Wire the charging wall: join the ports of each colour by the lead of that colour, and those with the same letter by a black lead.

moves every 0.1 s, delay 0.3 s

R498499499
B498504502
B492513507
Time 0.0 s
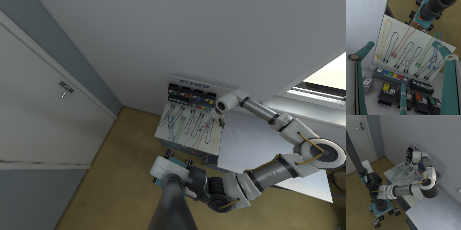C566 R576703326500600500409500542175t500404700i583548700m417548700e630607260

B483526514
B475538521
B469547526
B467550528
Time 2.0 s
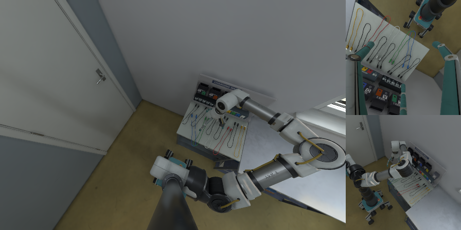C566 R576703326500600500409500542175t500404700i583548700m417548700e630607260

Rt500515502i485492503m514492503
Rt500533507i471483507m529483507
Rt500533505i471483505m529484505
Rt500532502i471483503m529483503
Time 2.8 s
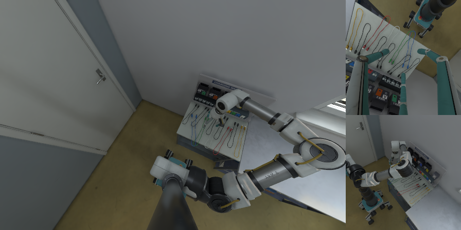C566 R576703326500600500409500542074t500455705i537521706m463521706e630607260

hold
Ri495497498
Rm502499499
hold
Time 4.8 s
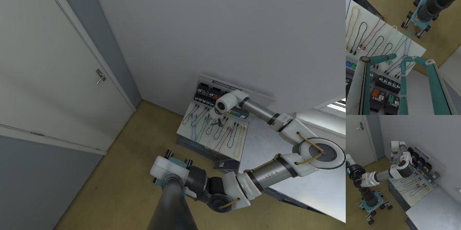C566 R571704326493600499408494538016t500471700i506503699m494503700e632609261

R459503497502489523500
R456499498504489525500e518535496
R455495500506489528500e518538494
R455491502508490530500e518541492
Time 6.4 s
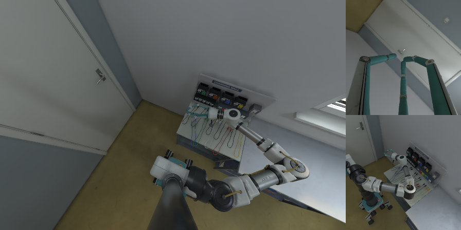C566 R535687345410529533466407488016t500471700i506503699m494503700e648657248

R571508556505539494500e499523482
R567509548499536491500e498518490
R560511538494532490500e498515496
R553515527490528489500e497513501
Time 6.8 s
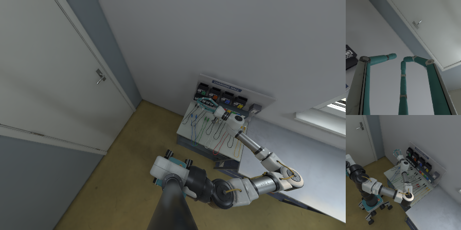C566 R559688368430515570466407487016t500471700i506503699m494503700e649670237

R547519517486524488500e497512504
R541523506483520488500e497510504
R534528496480516488500e497509505
R528531486478513487500e497509505
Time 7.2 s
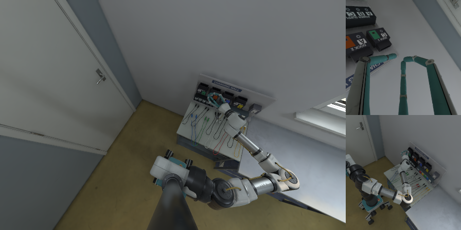C566 R583693382462527588454412508016t500471700i506503699m494503700e649674235

R523531479477509487500e497507506
R520529473477506487500e498506503
R518525469477503488500e498504503
R516520467478501488500e498504504
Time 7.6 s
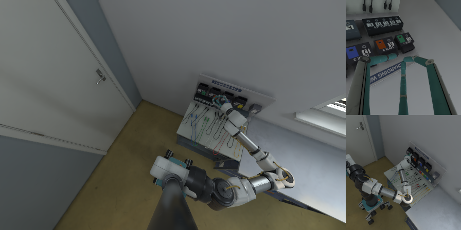C566 R596705380484551584446424536016t500471700i506503699m494503700e648678238

R515515467479500488500e499503503
R516511467481499488500e499502503
R516506468483499489500e499501502
R516502470484499490500e500501501
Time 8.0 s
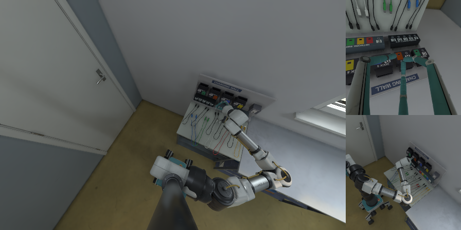C566 R605716367496575566437447557016t500471700i506503699m494503700e647681239

R514499473486499491500e500500501
R513498477488499492500e500500501
R511496480490499493500e500500501
R509497483491499495500
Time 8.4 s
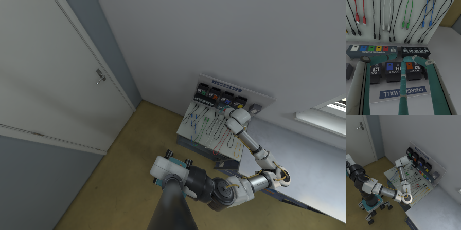C566 R611719356505586551431466564016t500471700i506503699m494503700e646681240

R507496486493499496500e500500500
R504497490495499497500e500500499
R502498494e500501498
hold
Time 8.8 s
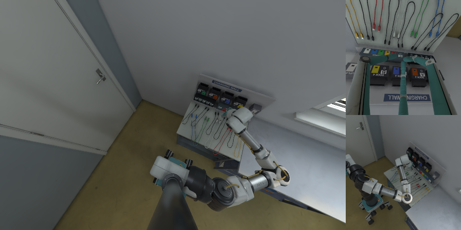C566 R615718349510590542428477566016t500471700i506503699m494503700e646681241

hold
hold
hold
R495508507500500499500
R492518516500500497500
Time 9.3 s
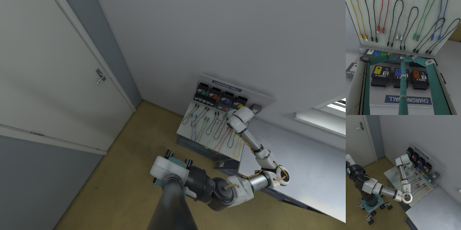C566 R617718347511591539427481566016t500471700i506503699m494503700e646681241

R488531528500500496500
R485539536501500494500
R483544541501500494500
R482546542502500493500
R482546543502500493500
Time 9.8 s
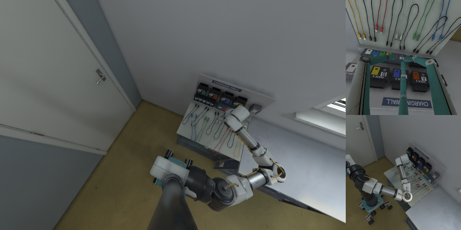C566 R615723352513591539427482566016t500471700i506503699m494503700e644684246

R483547542502500493500
R483547542502500493500
R483547542502501493500
R483546543502500493500
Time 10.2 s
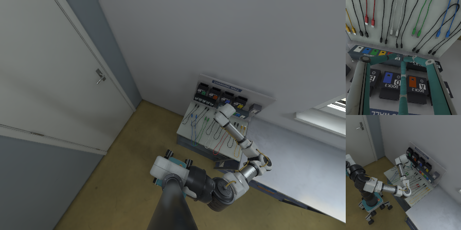C566 R610741368521589540426488566016t500471700i506503699m494503700e634695261

R483547542502500493500
R483547542502500493500
R483547542502500493500e460513533
R483545541501500494500
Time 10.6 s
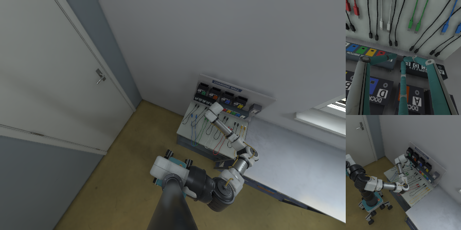C566 R606755381527587541426492566016t500471700i506503699m494503700e626701270

R485541538501500494500
R487533531502500495500
R490525522502500496500
R494513512
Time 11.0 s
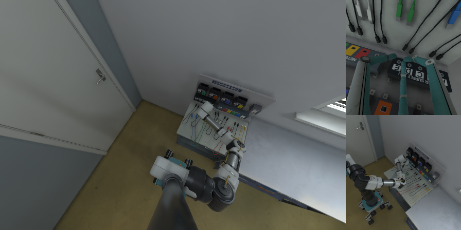C566 R601772396534584542425497566016t500471700i506503699m494503700e612706282

R497505505
hold
hold
hold
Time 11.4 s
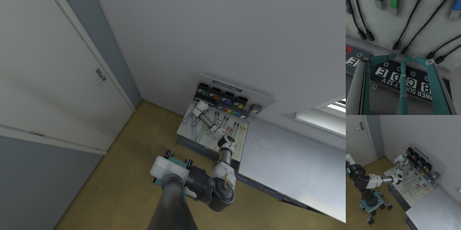C566 R598782405538582543425500566016t500471700i506503699m494503700e601709289

Rt500502500
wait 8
R499505499
R499511499500499500500
R499516499
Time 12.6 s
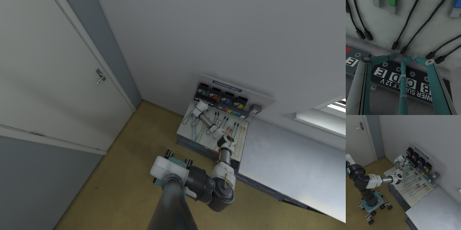C566 R598782405538582543425500566014t500473700i506503699m494503700e601709289

R499517499
R499516498500499500500
R498514498
R499509498500499500500
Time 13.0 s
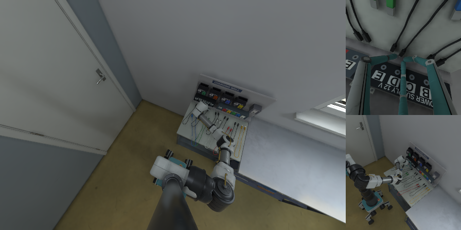C566 R598786405538582543425500566014t500473700i506503699m494503700e599710288

hold
hold
Ri501500501
Ri501500502
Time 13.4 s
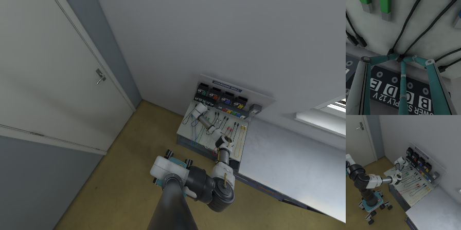C566 R598791405537582543424500565014t500473700i505503699m494503700e598712288

Ri502501502
Rt500506500i498498500m504498500
hold
Rt500506500
Rt500502500i499499500
Rt500519493i478487488m525487487
Rt500537484i458476472m545475470
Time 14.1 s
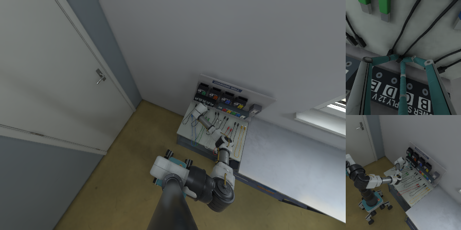C566 R598791405537582544424500565009t500478700i504502700m494502701e598712288

Rt500541480i451472463m551472462
Rt500532486i459476472m543476471
Ri460475473
Rt500530488
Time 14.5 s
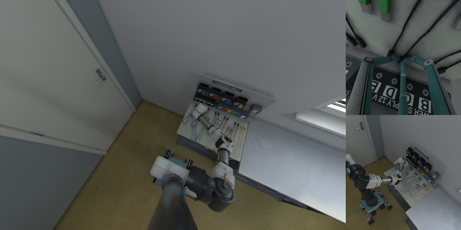C566 R598791404537582543424500565004t500483697i502503699m496502700e598712288

hold
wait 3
R499491500
R499484500
R499480500
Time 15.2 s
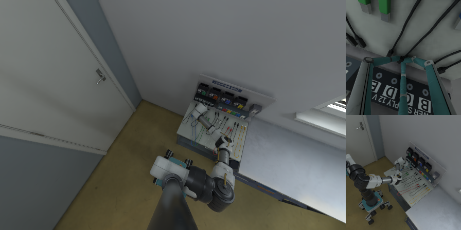C566 R598791405537582543424500565004t500483697i502503699m496503700e598712288

R499482499
R499488499
hold
hold
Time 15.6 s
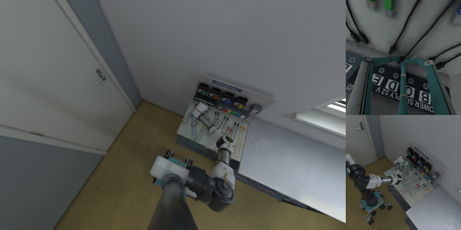C566 R598786405537582544424500565004t500483697i502503699m496503700e600710288

hold
R497495495501496500500e511497494
R495492489501491500500
R494488483502485500500
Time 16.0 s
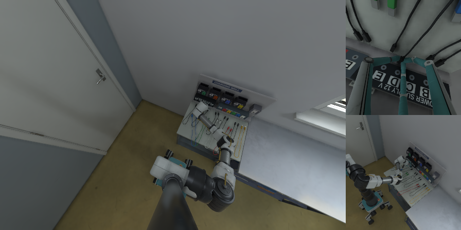C566 R598785405537582543424500565004t500483697i502503699m496503700e601710288

R493486479503481501500
R492485477504479502500
R492485477504480502500
R493488481503483501500
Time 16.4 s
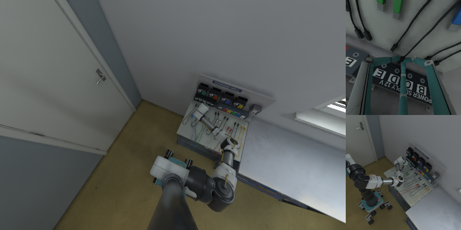C566 R596782401530581550415499553004t500483697i502503699m496503700e610709281

R494490487502488501500
R496494493501493500500
hold
R498498499500499500500
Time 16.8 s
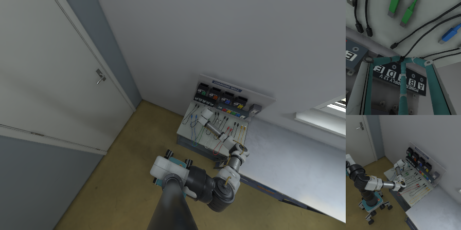C566 R593778395517579558406495534004t500483697i502503699m496503700e620708272

hold
hold
hold
R503498510499502498500
R507498520499504497500
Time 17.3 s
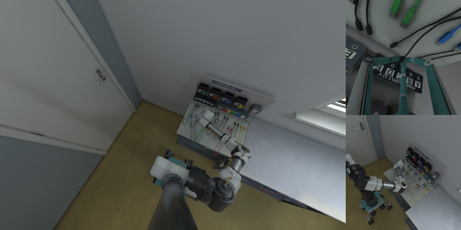C566 R592777394516579559405495532004t500483697i502503699m496503700e621707271

R509498525500504498500
R509499522501503501500
R509498516502502503500
R507497512503501504500
R504498507502500503500
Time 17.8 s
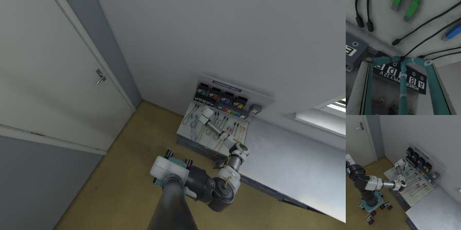C566 R594777399519579558406497535004t500483697i502503699m496503700e618707275

hold
Rt500535485i455472467m547472466
R501498502t500539481i450470461m552470460
Rt500543478i446467456m556467454
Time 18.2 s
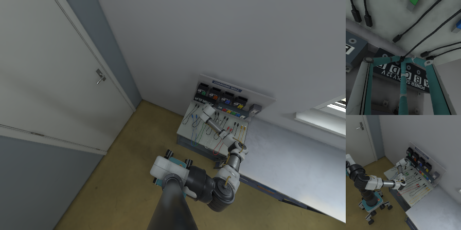C566 R597777404517579559407492536004t500483697i502503699m496503700e617706277

hold
Rt500542479
hold
R502498502t500541480
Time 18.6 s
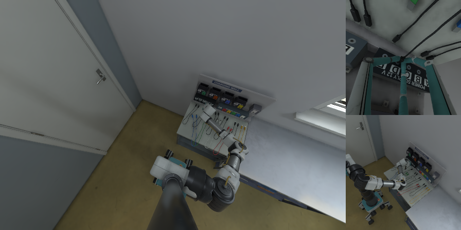C566 R597777404516579559407492536003t500485696i502504699m496503700e617706277

R503498503
R504497505
R504497506
hold
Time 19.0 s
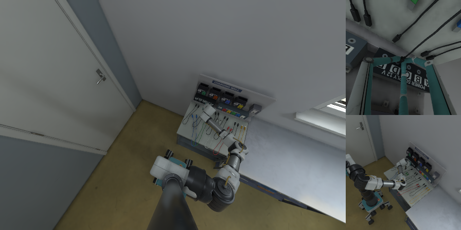C566 R597777405516579559407492536003t500485696i502504699m496504700e617706277

hold
R503498505
R504498506
R506497507
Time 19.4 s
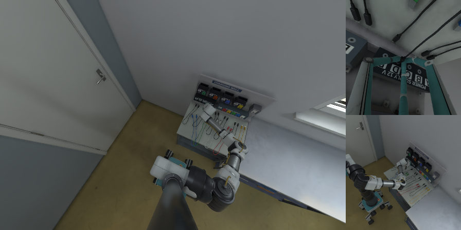C566 R598777405516579559407492536003t500485696i502504699m497504700e617706278

R507497508
R506497508
R506497508t500542479
hold
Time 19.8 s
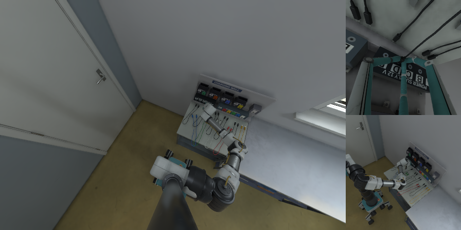C566 R598777406516579559407492536003t500485696i503504699m497504700e617706278

R503498504m554466455
R501499500t500541480
R500499499
R500499499
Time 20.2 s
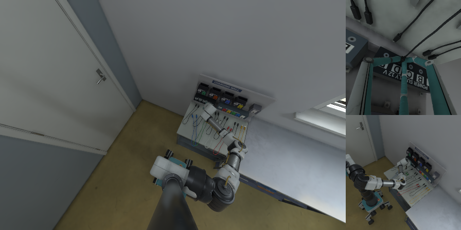C565 R599777407516579559407492536004t500486696i504504699m498505699e617706279

hold
hold
R501499500500500500500t500512495i471481484m528481483
Rt500485500i502499501m497499500
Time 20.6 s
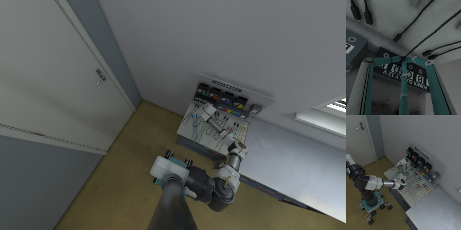C566 R598777406516579560407492536004t500486696i503504699m497504699e617706277

Rt500483500
Rt500482500
Rt500498501
Rt500508501i500497499m500496499
Rt500511501i500496498m500494499
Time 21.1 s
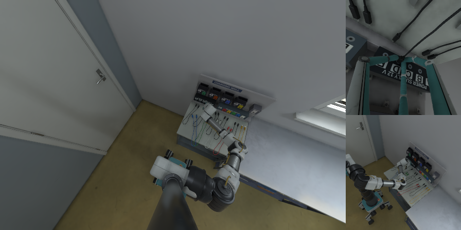C566 R598777406515579560407491535014t500473696i505504700m495504700e617706277

Ri499494497m500492498
R501499498i499493497m500491498
Rt500501500i498494498m500491499
Ri497495499
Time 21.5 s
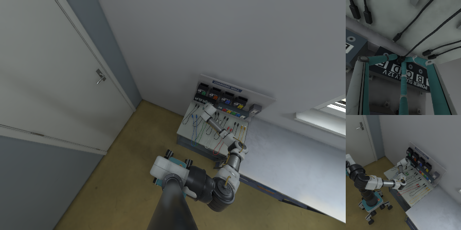C566 R599777406515579560407491535014t500475697i506504700m494505700e617706277

hold
hold
hold
R499489493e507494498
R497480488500501499500
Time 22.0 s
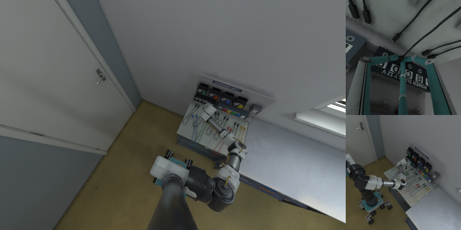C566 R598777406515579560407491535010t500478697i506501699m494502700e617706277

R498481482499505499500
R500493480497509498500i500502501m501506501
R506512486495513497500t500499501m501508501
R511525495494515496500t500497502
R514528500494514496500t500497502
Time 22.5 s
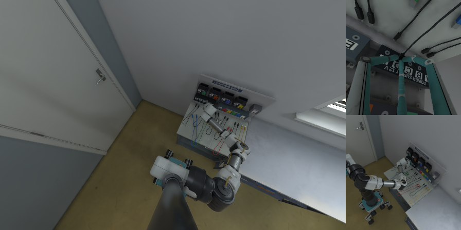C566 R598772402518579559408492538010t500478697i505499698m494495699e620704275

R511523502495512497500t500498501i500499499
R510518501
Rt500499500i504496502
hold
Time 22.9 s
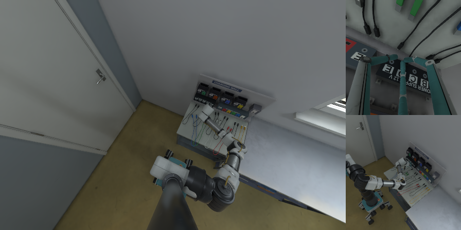C566 R601778400528581551414497551013t500475699i504506699m494502700e615707279

hold
R509510501
Ri506496504
hold
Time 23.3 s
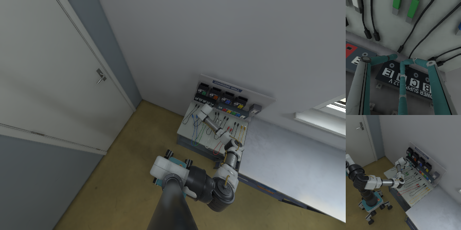C565 R603780401531582548417499556015t500474699i500507695m492502700e614708282

hold
hold
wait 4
R510512503496507500500
R512516505493512503500
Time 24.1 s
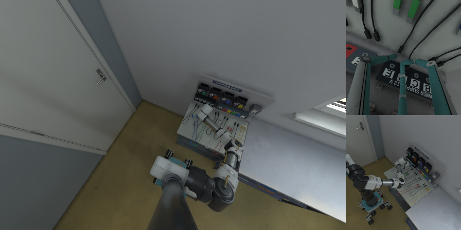C565 R604780401531582548417499555015t500474699i499507696m492502700e614708282

R512517509491517505500
R506510508491518506500
R504510505491517506500
R504515504492515505500
R504518504495510503500m496502501
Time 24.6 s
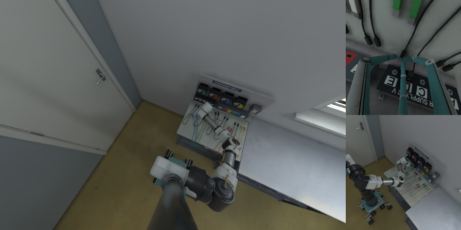C566 R606786401533587537425500566014t500474699i506503699m494503700e604707287

R505521502i498504501m492506501
R506520502i500507503m491511501
Ri504512506m491517501
Ri506513507m493522503
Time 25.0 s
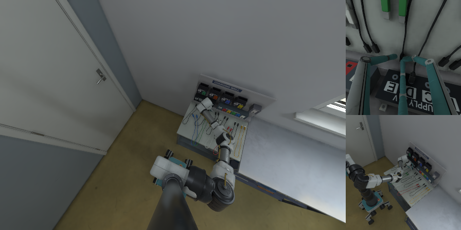C565 R608789403533590527436501577010t500474699i503499697m496498699e598706295

Ri509513507m495526503
Ri504501501m495526505
Ri500494498m498524505
Ri498493498m499521505
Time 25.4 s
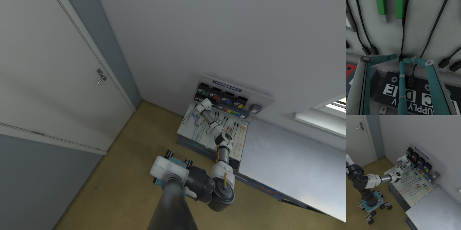C565 R608790403535589529436500577015t500474699i506510702m496501697e599707295

Rm499517505
Ri494493496m497514505
R502510498495500502500i491491495m494512506
R502503492495498501500i488490492m491511506
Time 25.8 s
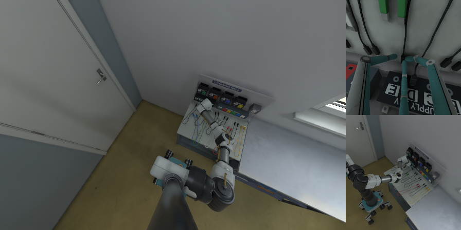C565 R609789404535589529437499577015t500474699i509507701m499504697e599707295

R502500489498493499500i486489492m489510507e522500486
R503498490503488496500i485488492m487509507
R503495492507484495500i496498500m490501503
R501491493509482494500i507507505m495492498
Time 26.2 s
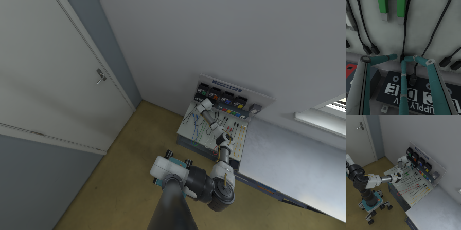C565 R608789401534590528435500576013t500474699i505502698m495506700e601707291

R501492493510481494500i510508506m501488495
R500494494511480493500i508506503m503491495
R500496496511480493500i504503502
R498497497511480493500
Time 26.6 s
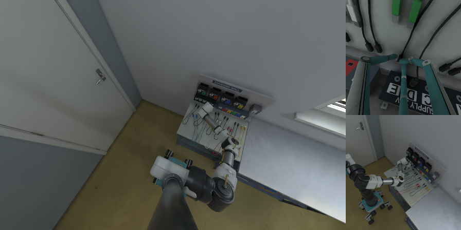C566 R608788398533586539425499566019t500474699i497497696m485508704e609708283

R498497500511481494500
R497499500510482494500
R498499501508485495500
R498499501506489496500
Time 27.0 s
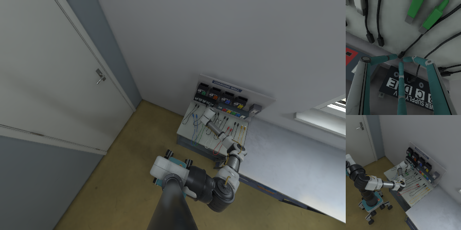C566 R608786398528576559410499544017t500474699i506503700m488499699e618710271

R498499501504493498500
hold
hold
hold
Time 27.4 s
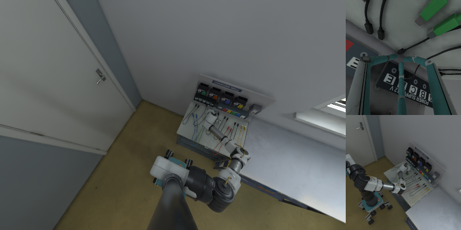C566 R607785399521569569404501528017t500474699i506503700m488499699e621711266

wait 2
Rm504502500
Rm505503501
Rm505503501
Rm503502500
